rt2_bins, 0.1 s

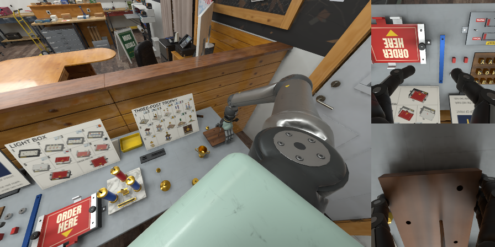R 371 -622 36, 0 0 -100, -97 24 0, 126, tips 0 -77 144, 23 70 146, 0 70 146, -23 69 146. L 513 498 263, 0 0 -100, 33 94 0, 55, tips 0 37 145, 23 -102 129, 0 -36 147, -23 -103 129. Base. Camera 115 -50 783, 51 -42 -75, -63 -77 0

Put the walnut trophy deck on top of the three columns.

0 128 128 134 128 128 128 24 128 128 128 128 128 128 128 128 128 128 128 128 128 128 128 128 128 128 142 128 128 128 128 128 128 128 128 128 128 128 128 128 128 128
